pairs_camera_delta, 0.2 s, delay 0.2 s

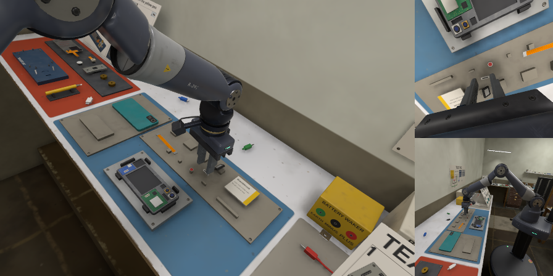R -4 68 655, -14 75 65, -61 -58 54, 29. Base. Camera 522, 14 -75 -65

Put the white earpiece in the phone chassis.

position x=-3 y=+17 z=+15 rotation rx=-0.1 ry=+0.3 rz=+0.4 | base forward=+0 left=+0 turn_left=+0.0
